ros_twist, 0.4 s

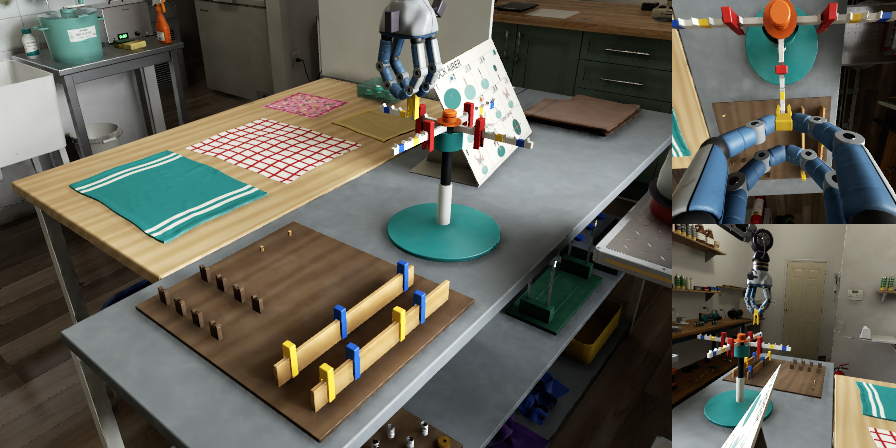R 658 274 1205, -1 1 -100, -100 3 1, 11, tips 18 -13 145, 18 13 146, -18 6 143, -18 -4 142. Base. Camera 80 1076 1499, 60 -63 -49, -74 -67 -4

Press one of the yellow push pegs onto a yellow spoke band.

twist: {linear: {x: 0.002, y: -0.009, z: -0.045}, angular: {x: 0.00, y: 0.00, z: 0.00}}
gripper: {position: 0.001}
thumb: {thumb_x: 0.000, thumb_y: 0.000, thumb_z: 0.000}
index: {index_x: 0.000, index_y: 0.000, index_z: 0.000}
middle: {middle_x: 0.000, middle_y: 0.000, middle_z: 0.000}
ring: {ring_x: 0.000, ring_y: 0.000, ring_z: 0.000}
cmd_vel: {linear: {x: 0.000, y: 0.000}, angular: {z: 0.000}}
